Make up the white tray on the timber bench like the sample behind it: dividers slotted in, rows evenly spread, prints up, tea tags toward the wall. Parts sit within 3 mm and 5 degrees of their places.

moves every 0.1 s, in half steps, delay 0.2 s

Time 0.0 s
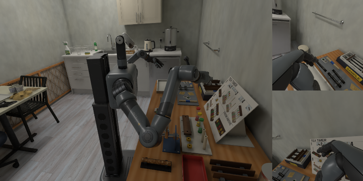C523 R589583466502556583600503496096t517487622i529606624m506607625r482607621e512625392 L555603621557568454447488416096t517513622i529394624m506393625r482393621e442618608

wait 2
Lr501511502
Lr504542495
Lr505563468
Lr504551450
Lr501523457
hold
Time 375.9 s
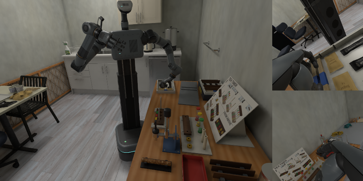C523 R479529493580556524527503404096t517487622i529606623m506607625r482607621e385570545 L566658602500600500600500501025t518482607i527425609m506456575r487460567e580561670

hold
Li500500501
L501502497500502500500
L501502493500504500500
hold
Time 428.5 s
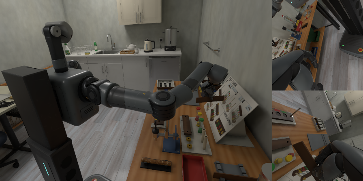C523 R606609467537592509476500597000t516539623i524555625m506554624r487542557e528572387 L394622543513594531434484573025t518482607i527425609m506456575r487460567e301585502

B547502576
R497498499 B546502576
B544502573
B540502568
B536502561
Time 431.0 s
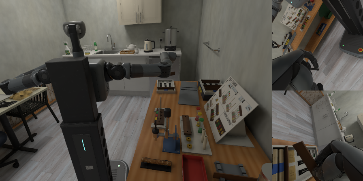C523 R572623605535593516457501590000t516539623i524555625m506554624r487542557e542574492 L351622566496594534407485533025t518482607i527425609m506456575r487460567e288585486

R485588552502552499500
R485582552502550499500
R488566542502540499500
R491546530502528499500
R496522515501514497500
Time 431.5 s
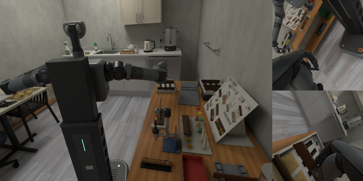C523 R568645618537593500500501600000t516539623i524555625m506554624r487542557e537591506 L351622566496594534407485533025t518482607i527425609m506456575r487460567e288585486

R497506503
hold
hold
R506500504504502500500
R513502505506502499500
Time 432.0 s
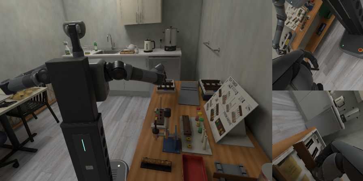C523 R568648620538592498506500600000t516539623i524555625m506554624r487542557e535594509 L351622566496594534407485533025t518482607i527425609m506456575r487460567e288585486

R515504504506502499500
R513504505506502499500
R508506503
R503506503t504524490i499485494m500490495r500501500
R500508500
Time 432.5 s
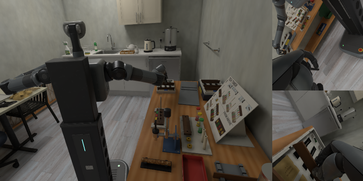C523 R571649621538592502507495600000t516539623i524555625m506554624r487542557e534595509 L351622566496594534407485534025t518482607i527425609m506456575r487460567e288585486

R500510500
R500510500
R500508500
R502506499
R502506499499500498500
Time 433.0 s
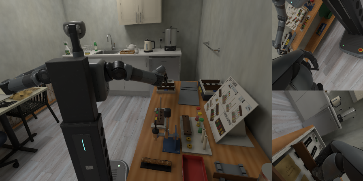C523 R571651621539592502507495600000t516539623i524554625m506554624r486543557e534596509 L351622566496594534407485534025t518482607i527425609m506456575r487460567e288585486

R500508500
R500510500500500496500
R500512500500500496500
R499516498499500494500
R499516498
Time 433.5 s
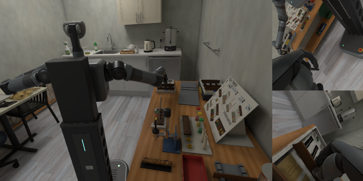C523 R571654621541591502507495600000t516539623i524554625m506554624r486543557e533598509 L351622566497594534407485533025t518482607i527425609m506456575r487460567e288585486

R500516500498500496500
R500510500
hold
hold
hold
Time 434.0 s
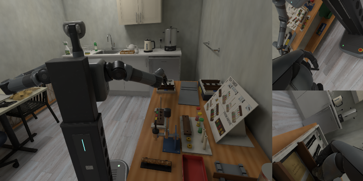C523 R571656621544590501507495600000t516539623i524554625m506554624r486543557e532599510 L351622566497594534407485533025t518482607i527425609m506456575r487460567e288585486

R502502499t502512496i499492497m500495498
Rt501500500i500499500m500499500
Rt500499500i500501500m500501500
R502502499t500499500i500502500m500502500
Rt500499500i500502500m500503500
Rt500498500i500503500m500503500
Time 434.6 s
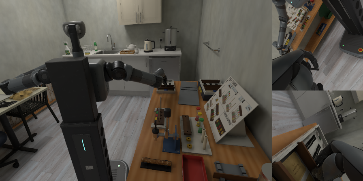C523 R571656621544590501507496600004t517536624i524557625m506556625r486543557e532599510 L351622566497594534407485533025t518482607i527425609m506456575r487460567e288585486

Rt500494500i501507500m500506500r500499504
Rt500495500i501505500r500499505
Rt500497500r500499505
Rr500499505
Rr500499504
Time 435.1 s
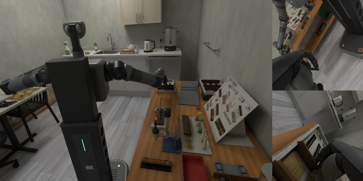C523 R571656621544590501507496600015t516531624i525563625m506562625r487542561e532599510 L351622566497594534407485534025t518482607i527425609m506456575r487460567e288585486

Rr500499504
R500492500
R500478500
R506458493
R517438480
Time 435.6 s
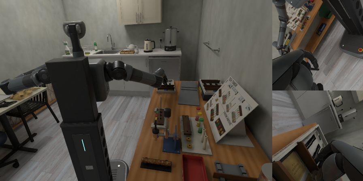C523 R571653621544590501507496600015t516531624i525563625m506562625r487540567e533598509 L351622566496594533407485534025t518482607i527425609m506456575r487460567e288585486

R530424463
R540414452498500501500
R545412444
R548414440496500502500
R549420436
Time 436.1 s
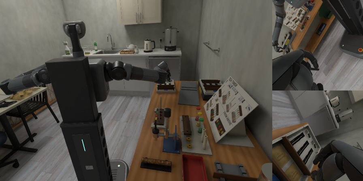C523 R579634611543590501507496600015t516531624i525563625m506562625r487540567e540585499 L351622566497594533407485534025t518482607i527425609m506456575r487460567e288585486

R550424433496502502500
R548428429
R548432429
R543444438496500502500
R536458452
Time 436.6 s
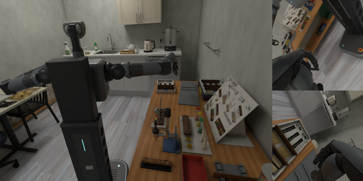C523 R592614593543590499508498600015t516531624i525563625m506562625r487540567e543566484 L351622566497594533407485534025t518482607i527425609m506456575r487460567e288585486

R524476470
R512490486
R503498497
hold
hold
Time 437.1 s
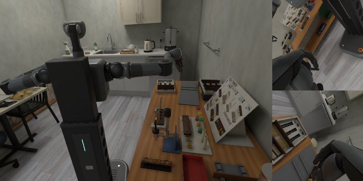C523 R598608586542591497508499600015t516531624i525563625m506562625r487540567e543567480 L351622566496594534407485533025t518482607i527425609m506456575r487460567e288585486

B498500497
B494500490
B487500478
R501498493 B480501465
R502498490 L502496495 B474501453
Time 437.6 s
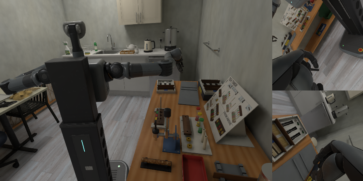C523 R600608579542591496511500599015t516531624i525563625m506562625r487540567e543567475 L353622566497594533408485536025t518482607i527425609m506456575r487460567e288585486

B469502444
R502500495500502500500 L502498499 B464502438
L500500500 B460503432
L499500498 B456503428
R498496496 B454503424
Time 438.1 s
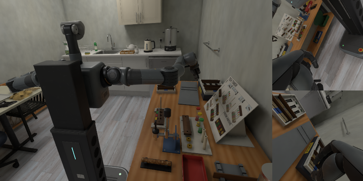C523 R618608519540591486533500595015t516531624i525563625m506562625r487540567e540567430 L374622559504594533418485555025t518482607i527425609m506456575r487460567e294585496

B453503422
B454504421
B455504422
B457503428
B460503435
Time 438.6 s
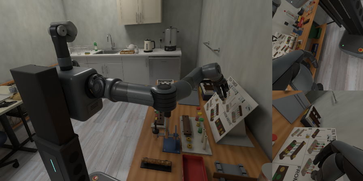C523 R621608431534591475559500581015t516531624i525563625m506562625r487540567e520567370 L399622542514594531437484576025t518482607i527425609m506456575r487460567e304585505

B464502441
B468502447
R501500506 B474502458
L499502503 B480501467
R502500506 B487501480
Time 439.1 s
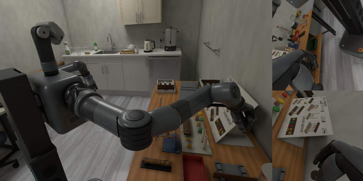C523 R606608369528591469575500566015t516531624i525563625m506562625r487540567e494567331 L413622525520594527455484588025t518482607i527425609m506456575r487460567e312585510

B494501490
R503500507500498500500 L500502504
hold
hold
hold
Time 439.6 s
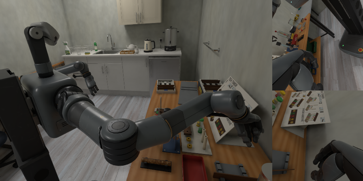C523 R602608361527591468576500564015t516531624i525563625m506562625r487540567e489567325 L414622522521594526458485590025t518482607i527425609m506456575r487460567e313585510

hold
hold
hold
hold
hold
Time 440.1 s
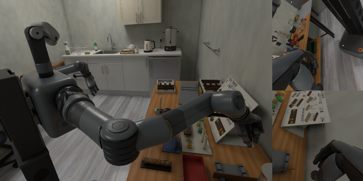C523 R602608360527591468577500564015t516531624i525563625m506562625r487540567e489567325 L415622522521594526459485590025t518482607i527425609m506456575r487460567e313585510

R494522502500488500500 B500500500
R487546506500474500500
R482570510500462500500
R481580512499454498500
R481588512499450498500
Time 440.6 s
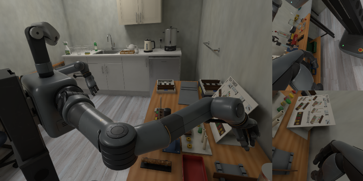C523 R600617361532591473565500576015t516531624i525563625m506562625r487540567e487572323 L415622522521594526459485590025t518482607i527425609m506456575r487460567e314585510

R481590512500450500500
R485590506500452500500
R489588500500454500500
R494574496500464500500
R498552494499476498500
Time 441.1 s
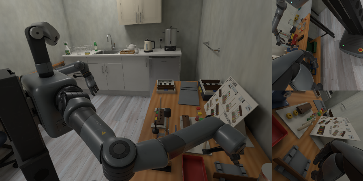C523 R596641364541591489526500597015t516531624i525563625m506562625r487540567e487586326 L415622522521594526459485590025t518482607i527425609m506456575r487460567e314585510

R498526496499488498500
R499508498
hold
hold
hold
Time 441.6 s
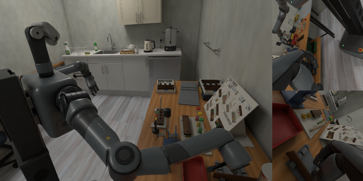C523 R596648364542591494515500599015t516531624i525563625m506562625r487540567e488591329 L415622522521594526459485590025t518482607i527425609m506456575r487460567e314585510

hold
R501518491
R503536486
R502542488
R503534497
R500520500
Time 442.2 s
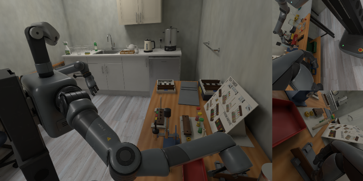C523 R596655361542591494514500599015t516531624i525563625m506562625r487540567e489594331 L415622522521594526459485590025t518482607i527425609m506456575r487460567e314585510

hold
hold
hold
Rt500503500i500495500m500497500
Rt500505500i499493500m500495500
Rt500505500i499493499m500495500
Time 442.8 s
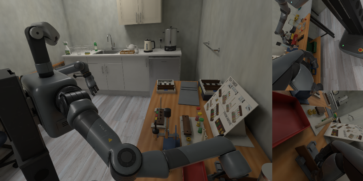C523 R596657362542591494515500599014t517531624i525562625m506562625r487540567e489595332 L415622522521594526459485590025t518482607i527425609m506456575r487460567e314585510

Rt500505500i499492499m500494500
Rt500505500m500494500
Rt501500500i500499500m500494500
Rt501510497i500495498m500497498r500500499
Rt503520492i499490495m500494495r500500497
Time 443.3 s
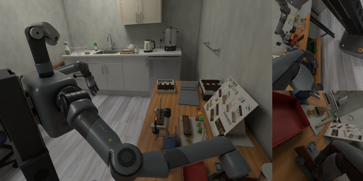C523 R596656362542591494515500599002t516535624i524554625m506554625r487540567e489595332 L415622522521594526459485590025t518482607i527425609m506456575r487460567e314585510

Rt503527488i499486494m500491493
Rr500500497
R500498500i499485494m500489494r500500497
R500486500t504524490r500500497e502486495
R500470500r500500497
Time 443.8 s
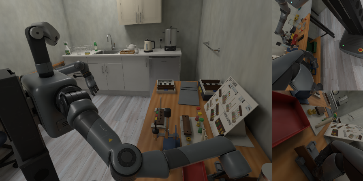C523 R596656361542591494515500599000t516539623i524554625m506554624r487541563e489595332 L415622522521594526459485590025t518482607i527425609m506456575r487460567e314585510

R498454501
R498442505r500501497
R497430528
R494422548499498503500
R493418564r500501498
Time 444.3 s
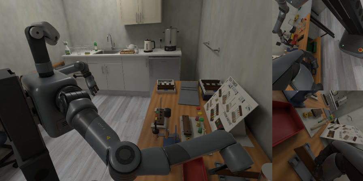C523 R596646362542590494515500599000t516538623i524554625m506554624r487541559e488588328 L415622522521594526459485590025t518482607i527425609m506456575r487460567e314585510

R491416571501498502500e509454496
R489416572
R489416572501498502500
R488418568501496502500
R485422563502494504500
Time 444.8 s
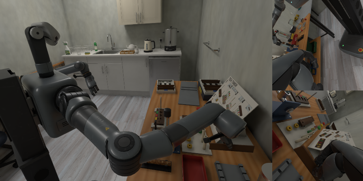C523 R594621382541591494513500599000t516538623i524554625m506554624r486542556e491577328 L415622522521594526459485590025t518482607i527425609m506456575r487460567e314585510

R486442549502494506500
R490466533502492506500
R496484515
hold
hold
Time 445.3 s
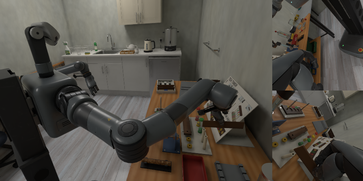C523 R591608394538592497508500600000t516538623i524554625m506554624r486542556e495572331 L415622522521594526459485590025t518482607i527425609m506456575r487460567e314585510

hold
B502500502
B507500509
B515500520
R502502506498500501500 L502502504 B524501532
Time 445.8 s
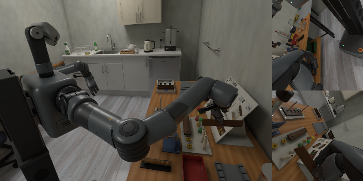C523 R591608394538593498508499600000t516538623i524554625m506554624r486542556e496572333 L414622522521594526458485590025t518482607i527425609m506456575r487460567e314585510

Rm500490495r500501500 B532501542
R502502510 L501504506 B539502549
B545502556
B551503563
B555503569
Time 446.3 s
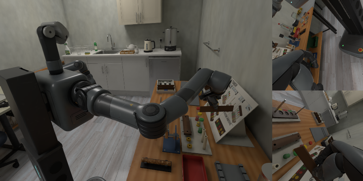C523 R602608437538593503493500600000t516538623i524554625m506554624r486543556e519572365 L408622536517594529446484583025t518482607i527425609m506456575r487460567e309585510

R501500506 B558504575
L497502503 B561504579
L496500502 B563505580
B563505579
B562505579
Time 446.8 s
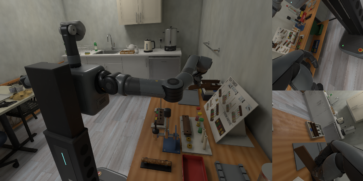C523 R605608518535593513466500594000t516538623i524554625m506554624r486543556e545572429 L391622561509594533425484565025t518482607i527425609m506456575r487460567e303585508

B560504575
B557504571
Rt505524490i499484493 B552504567
B547503561
B542503552
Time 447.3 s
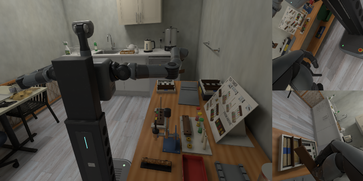C523 R581608608530593523439500579000t516538623i524554625m506554624r486543556e552572497 L364622583498594533409485538025t518482607i527425609m506456575r487460567e297585505

R499496494 B535502542
R502498495 B528502535
L501498497 B520501523
R502496495 L503498497 B512501514
R503496492
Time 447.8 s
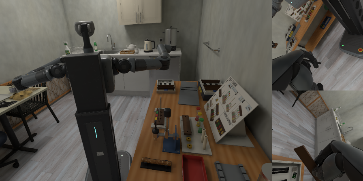C523 R559608647526593527427500569000t517538623i524554625m506554624r486543556e548572534 L349622590493594533404485524025t518482607i527425609m506456575r487460567e295585503

hold
R502498495
hold
hold
hold
